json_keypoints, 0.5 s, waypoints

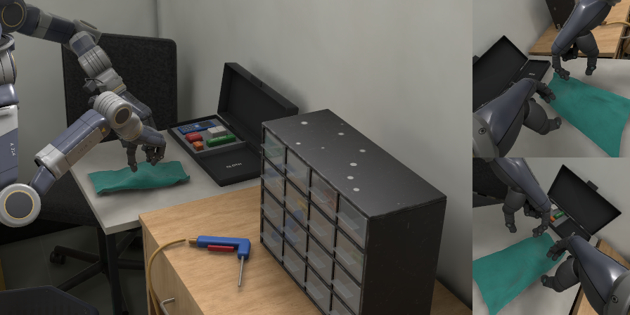R 406 -115 56, -9 13 -99, 81 58 0, 40, tips 15 19 124, 24 74 126, 6 74 125, -10 40 66, -21 39 59. L 394 -7 56, -6 -14 -99, -91 41 0, 40, tips 15 -19 124, 24 -74 126, 6 -75 125, -10 -40 66, -21 -39 59. Base. Camera 314 -1838 996, 17 86 -48, 98 -19 0
{"right": {"points": [416.5, -130.2, 174.2, 381.3, -132.4, 55.7, 430.0, -97.7, 55.7], "thumb": [14.7, 19.3, 124.4], "index": [24.1, 74.0, 125.9], "middle": [6.3, 74.1, 125.3], "ring": [-9.8, 39.8, 66.4], "little": [-21.2, 39.0, 59.3]}, "left": {"points": [402.1, 10.4, 174.8, 367.0, 5.6, 56.3, 421.6, -19.2, 56.3], "thumb": [15.0, -19.4, 124.2], "index": [23.6, -74.1, 125.5], "middle": [6.4, -74.7, 124.9], "ring": [-9.7, -39.8, 66.3], "little": [-20.9, -39.3, 59.3]}, "base": [0.0, 0.0, 0.000]}

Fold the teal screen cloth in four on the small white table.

{"right": {"points": [414.0, -120.3, 123.2, 378.8, -122.6, 4.7, 427.4, -87.9, 4.6], "thumb": [14.8, 19.2, 124.4], "index": [24.1, 74.1, 125.9], "middle": [6.2, 74.1, 125.2], "ring": [-9.8, 39.9, 66.4], "little": [-21.0, 39.0, 59.3]}, "left": {"points": [403.4, -15.6, 124.4, 368.3, -20.3, 5.9, 422.9, -45.2, 5.9], "thumb": [15.1, -19.3, 124.2], "index": [24.0, -74.5, 125.5], "middle": [6.4, -74.8, 124.9], "ring": [-9.7, -39.9, 66.5], "little": [-20.6, -39.3, 59.3]}, "base": [0.0, -0.2, 0.000]}
